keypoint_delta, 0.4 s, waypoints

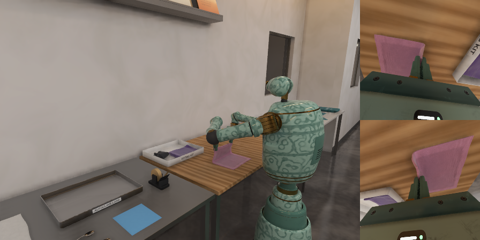R 417 589 1791, -22 95 -21, 71 1 -71, 3. L 263 590 1615, 1 100 3, -71 -2 71, 4. Base. Camera 706, 0 22 98, 100 1 0

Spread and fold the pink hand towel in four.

R468542529504500500498500506 L469542532496500502503500496 B500500500
